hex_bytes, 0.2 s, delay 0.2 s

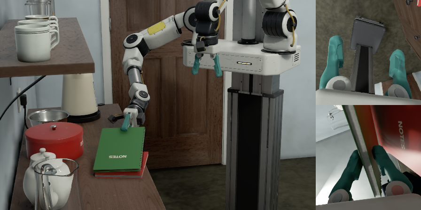R -119 564 1713, -24 31 -92, 8 95 30, 13. L 153 350 1662, 0 100 0, -83 0 56, 72. Camera 656, 0 27 96, 100 1 0

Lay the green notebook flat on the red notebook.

80181C808800800800FFF800800800800800800000
